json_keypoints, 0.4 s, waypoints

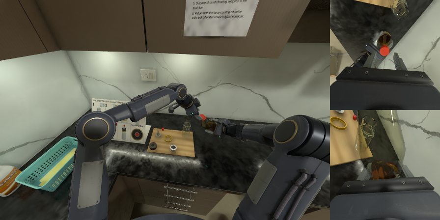R 585 -325 150, 76 37 -54, 65 -46 60, 74. L 531 -209 299, 23 -63 -74, 96 4 26, 50. Base. Camera 61 -5 679, 80 -3 -59, -4 -100 0
{"right": {"points": [494.5, -370.2, 214.3, 554.6, -303.4, 121.9, 616.0, -346.9, 178.2]}, "left": {"points": [503.3, -133.7, 388.7, 565.0, -207.4, 308.7, 497.4, -210.5, 290.2]}, "base": [0.0, 0.0, 0.000]}

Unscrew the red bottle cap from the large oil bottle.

{"right": {"points": [494.0, -370.1, 215.4, 555.3, -304.5, 123.7, 614.7, -346.4, 178.7]}, "left": {"points": [508.0, -150.1, 369.0, 569.6, -223.8, 289.0, 502.1, -226.8, 270.5]}, "base": [0.0, 0.1, 0.000]}
